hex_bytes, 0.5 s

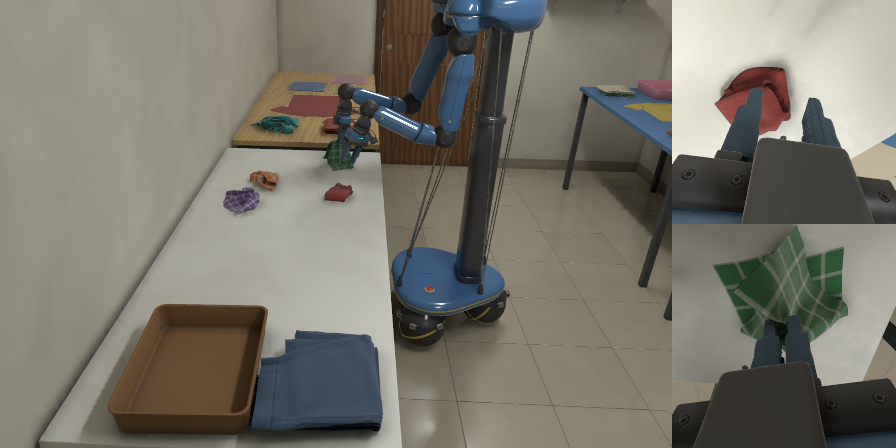R 40 835 2485, -7 100 1, -22 -2 98, 9. L 65 817 2197, -34 94 1, 82 30 48, 40. Base. Camera 950, 1 45 89, 100 -2 0

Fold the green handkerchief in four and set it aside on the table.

8547D06B87A68E63D1F1F800800800800800800930800800800
